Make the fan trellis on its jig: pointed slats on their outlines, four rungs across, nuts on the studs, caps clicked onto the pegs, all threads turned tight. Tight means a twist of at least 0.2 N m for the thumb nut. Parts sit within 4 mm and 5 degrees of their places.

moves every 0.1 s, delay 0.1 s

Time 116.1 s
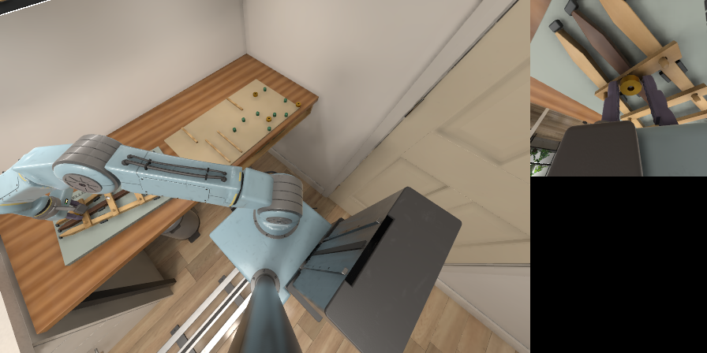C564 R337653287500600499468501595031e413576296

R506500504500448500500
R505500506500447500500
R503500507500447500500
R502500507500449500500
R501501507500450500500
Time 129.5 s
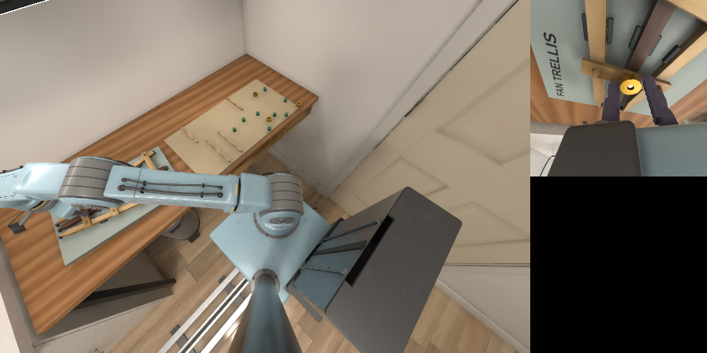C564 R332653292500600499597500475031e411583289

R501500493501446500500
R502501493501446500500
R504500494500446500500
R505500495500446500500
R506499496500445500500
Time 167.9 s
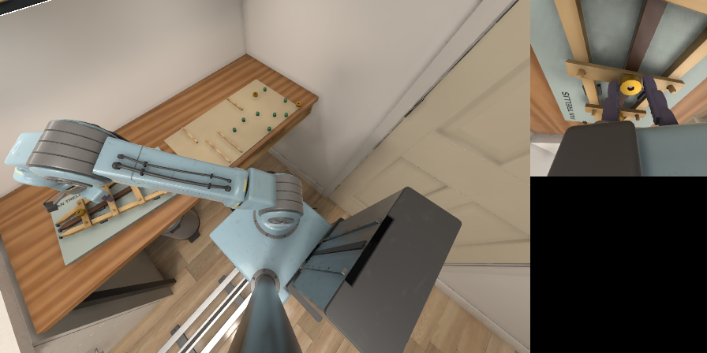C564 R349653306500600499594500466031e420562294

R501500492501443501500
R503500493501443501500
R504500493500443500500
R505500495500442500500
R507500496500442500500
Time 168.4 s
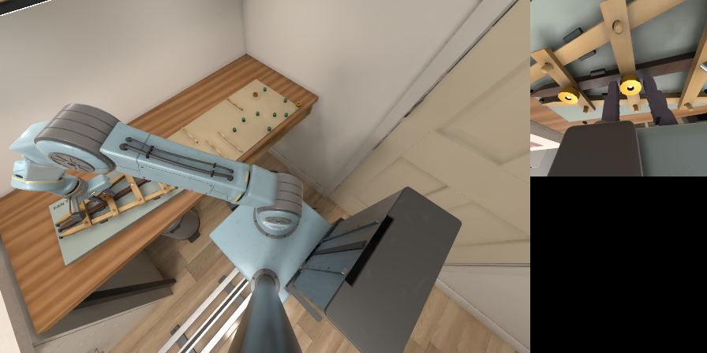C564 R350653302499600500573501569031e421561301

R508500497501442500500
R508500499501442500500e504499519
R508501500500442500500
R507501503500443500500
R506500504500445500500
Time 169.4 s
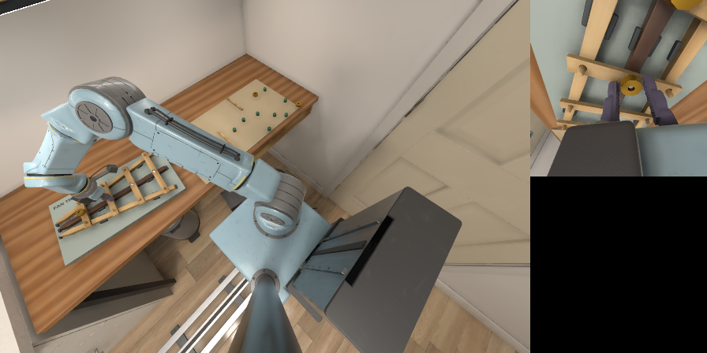C564 R357653304500600500403500525031e425560320

R499500507500451500500
R499500504500465500500
R498500501500486501469
R498500499
R499500500500500500500
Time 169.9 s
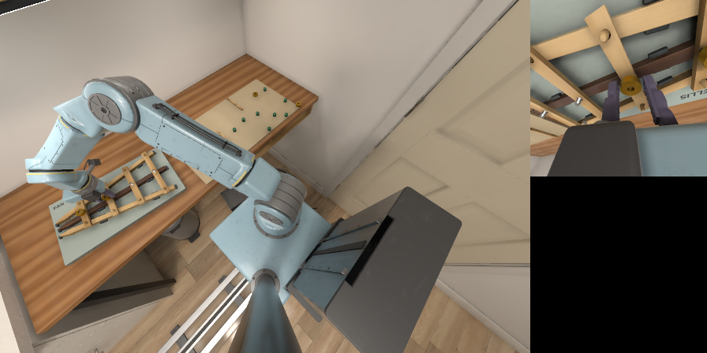C564 R356653306499600500410499457031e426563325

hold
R500500500500501500500
R500500498500516500500
R501501496500536499500
R500501495500547500500
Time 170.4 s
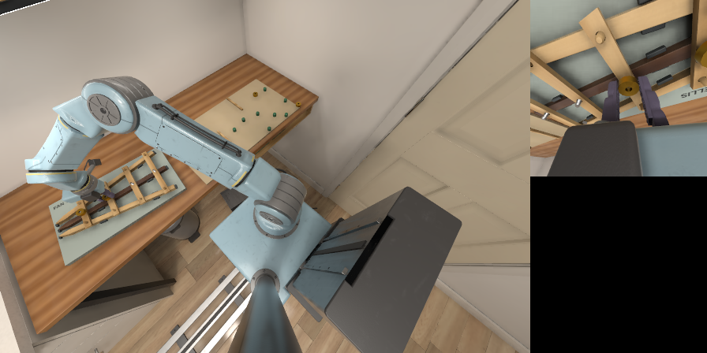C564 R356653306499600500406499466025e426563324

R499501494500550500500e498496489
R498501495499551500500
R497501495499553500500
R497501495500554499500
R496500496500554499500
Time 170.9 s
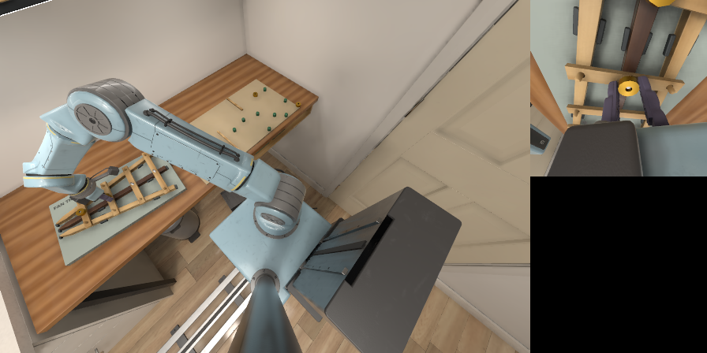C564 R355653303499600500417499556025e425560317

R495500497500555500500
R494500498499556500500
R494500499499557500500
R494500500500556500500
R494500502499557500500
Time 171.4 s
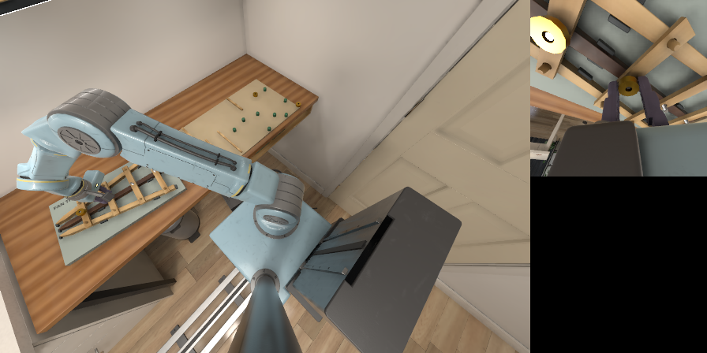C564 R353653301499600500509500600025e423560307

R494500503499559500500
R495500504499559500500
R497500505499558500500
R498500506499559500500
R499500506499558500500
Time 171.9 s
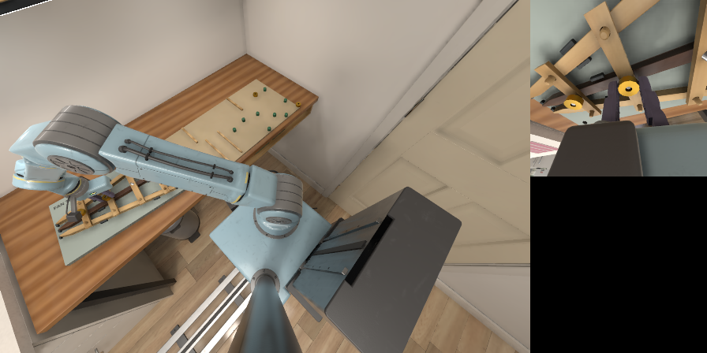C564 R350653303500600500593500537025e421561299

R501500506499558500500e499501490
R502500506500558500500e500500489
R503500505500558500500
R504500504500558500500
R505500503499557500500
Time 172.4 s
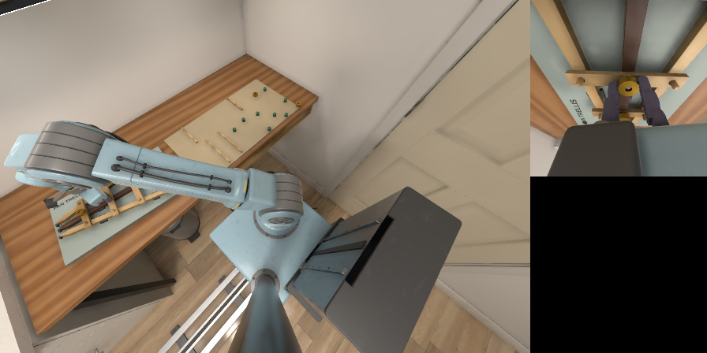C564 R351653307500600500574500432025e420562291

R505500502499555500500
R505500501500549500500
R503500500500529500500
R501500500500510500500
hold
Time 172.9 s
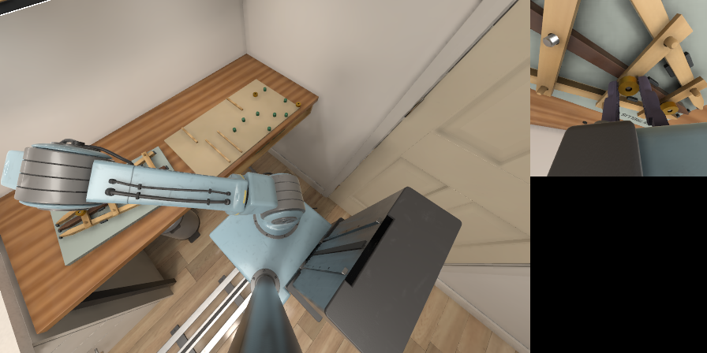C564 R353654308500600500494500400025e420562283

hold
R499500500500499500510
R499500500500499500506
hold
hold
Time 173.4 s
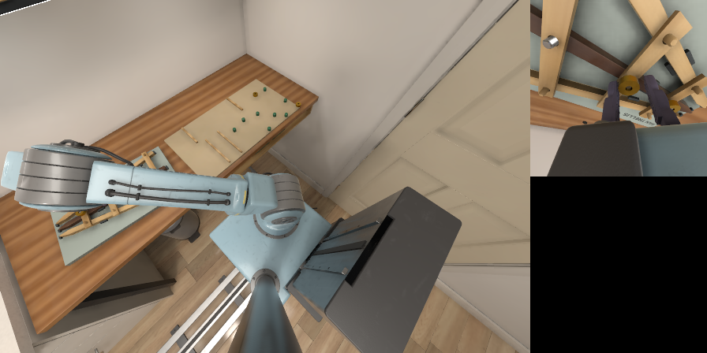C564 R353654308499600500492500400035e420562282

hold
R500500501500497500500
R500499502500492500500
R497499502500476500500
R495500500500458500500
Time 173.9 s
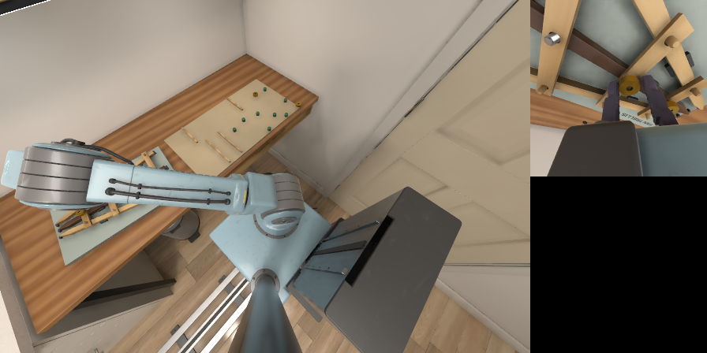C564 R353653308500600500498500400031e420562283

R493501498500448500500
R493500497500444500500
R495500495500443500500
R496500494500442500500
R497500493500442500500
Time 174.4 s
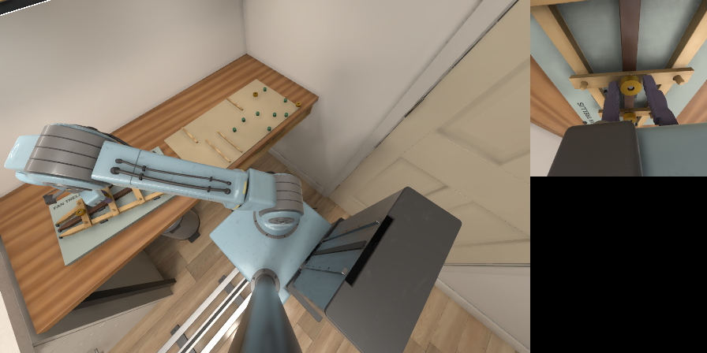C564 R350653307500600499580500441031e420562292

R499500492500443500500
R501500492501442500500
R502500493501442500500
R503500493500442500500
R505500494500442500500
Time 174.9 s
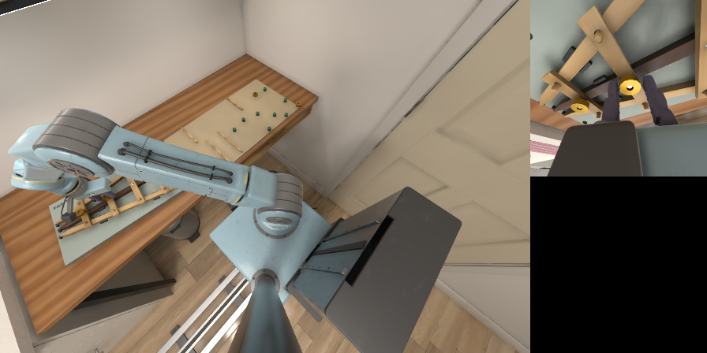C564 R349653303500600500589500545031e420561299

R507500495500442500500
R507500497500442500500e505497519
R507500499500442500500e505498520
R508501500500443500500
R508501501500444500500
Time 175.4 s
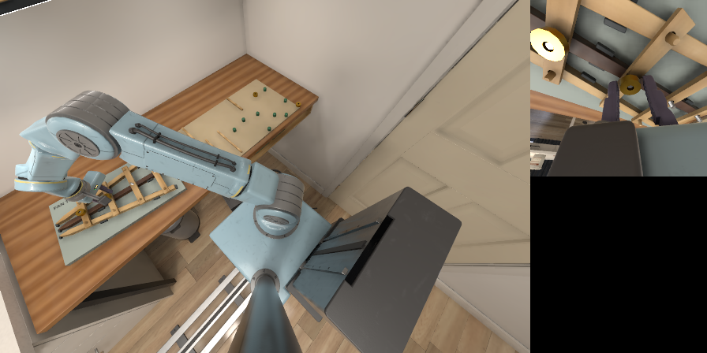C564 R353653301500600500498500600031e423560308

R507500504500445500500
R505500505500446500500
R505500505500447500500
R503500506500448501500
R502500507500449501500
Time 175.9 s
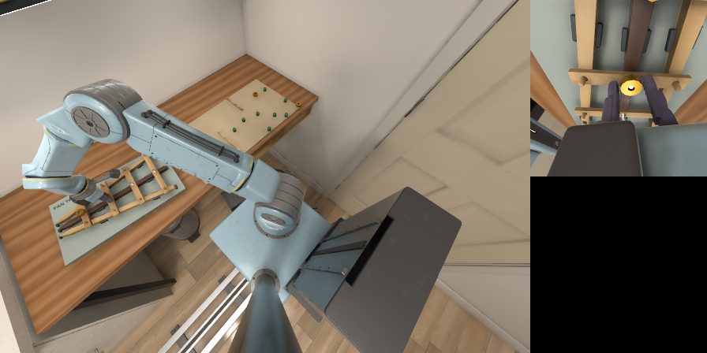C564 R356653303500600500412500548031e425560318

R501501507500450500500
R500500507500450499500
R498500505500460500500
R498500502500480500500
R498500499500495500469
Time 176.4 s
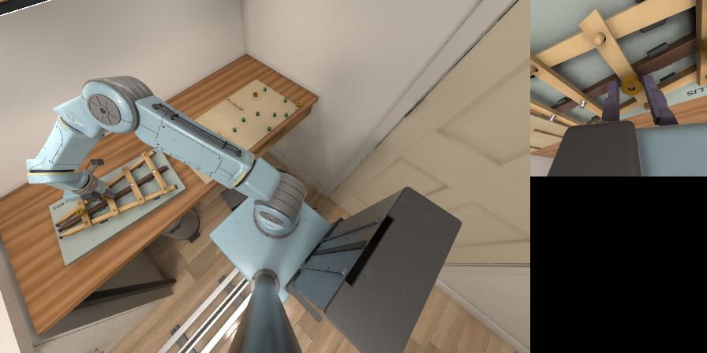C564 R356653306500600500408500461031e426563325

hold
hold
hold
hold
hold
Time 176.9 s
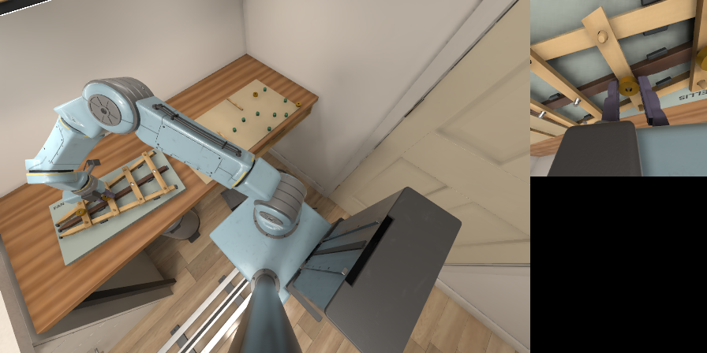C564 R356653306500600500410500456025e426563325

R500500499500510500500
R501501497500530500500
R501501495500545500500e499496492
R500501495500550500500
R499501495500550500500
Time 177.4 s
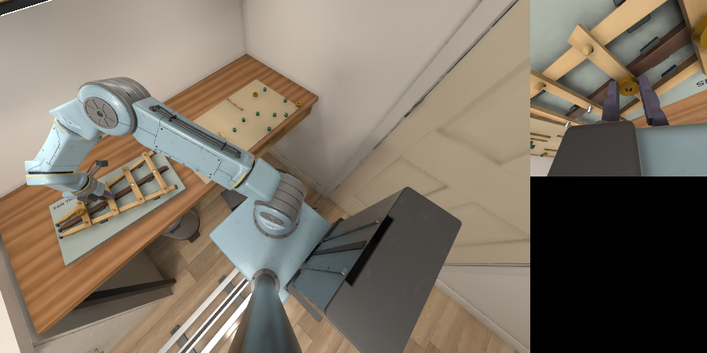C564 R356653305500600500400500495025e425562323

R498501495500551500500
R497501495499552500500
R496500496499553500500
R496500497500554500500
R495500498500555499500
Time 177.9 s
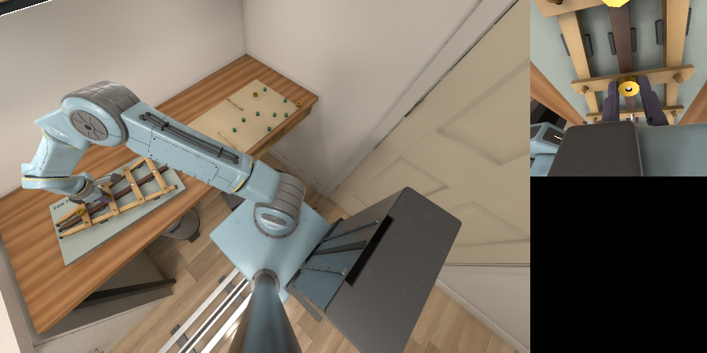C564 R355654302499600499441500581025e424560314

R494500499500556499500
R494500500500557500500
R495500501500557500500
R495500503499558500500
R496500504499558500500
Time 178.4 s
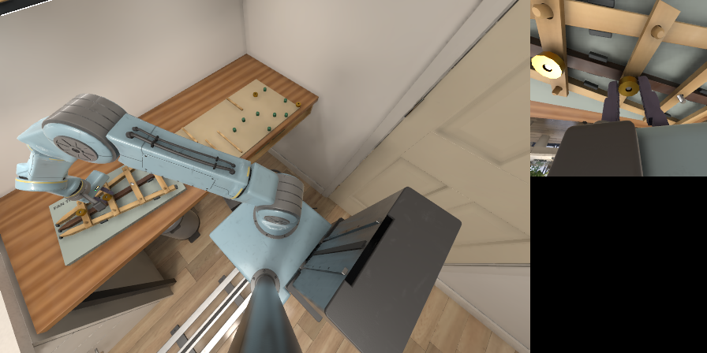C564 R352654302499600500542500591025e422560304

R497500504499558500500
R497500505499558500500
R499500505499555500500e498502491
R500500505499552500500
R500500504499540500500
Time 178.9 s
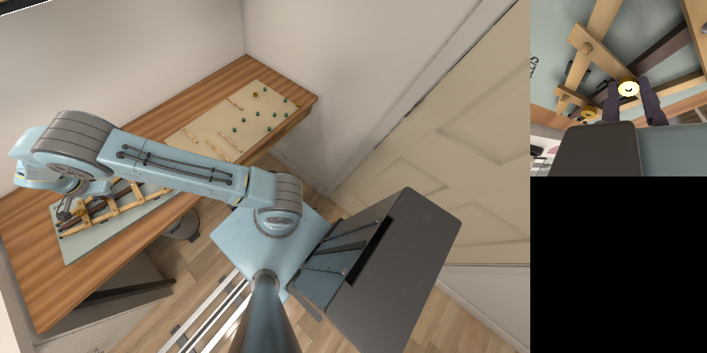C564 R350654305500600500600500503025e420561297

R500500502500527500500
R500500502500520500500
R501500501500518500500
R501500501500517500500
R501500501500518500500
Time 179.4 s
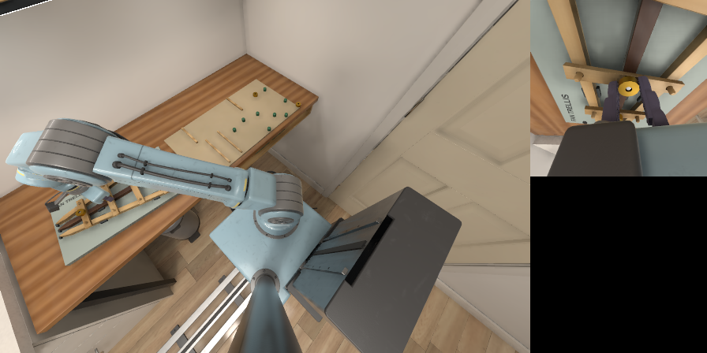C564 R350654306500600500587500451025e420562293

R501500501500518500500
R501500501500518500500
R500500500500496500500
hold
hold
